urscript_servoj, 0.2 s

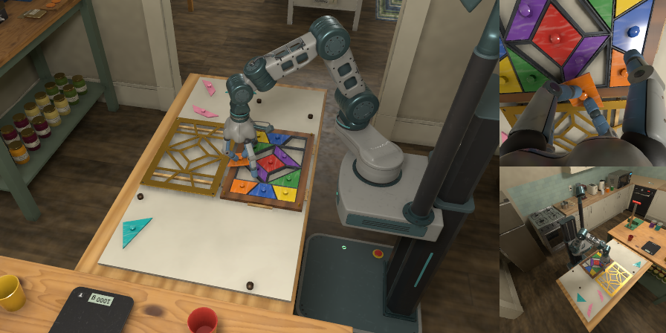R joints 53 -79 21 103 0 56 -15, 507 41 928, 1 0 -100, 75 67 1, 12, tips 0 -15 156, 97 0 156, 0 15 157, -99 0 155. Torso joints 573. Base. Camera 242 1056 1894, 16 -70 -70, -98 -22 0
servoj([0.9192, -1.3848, 0.3594, 1.7960, 0.0037, 0.9764, -0.2650])
rq_move(236)
set_thumb([0.000, -0.015, 0.156])
set_index([0.097, 0.000, 0.156])
set_middle([0.000, 0.015, 0.157])
set_ring([-0.099, 0.000, 0.155])
set_torso([0.573])
set_base([0.000, 0.000, 0.0000])

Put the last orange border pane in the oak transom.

servoj([1.0214, -1.4419, 0.2543, 1.9480, 0.0005, 0.9380, -0.2202])
rq_move(255)
set_thumb([0.000, -0.010, 0.154])
set_index([0.097, 0.000, 0.155])
set_middle([0.000, 0.005, 0.152])
set_ring([-0.098, 0.000, 0.156])
set_base([0.000, 0.000, 0.0002])
